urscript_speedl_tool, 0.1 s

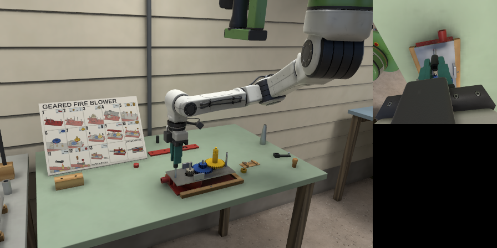R -21 487 980, 0 100 0, -45 0 89, 17. Base. Camera 609, 1 33 94, 100 -4 0

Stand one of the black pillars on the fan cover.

speedl(in_tool([0.002, 0.004, 0.006, 0.00, 0.00, 0.00]), a=5)
rq_move(233)
set_base([0.000, 0.000, 0.00])
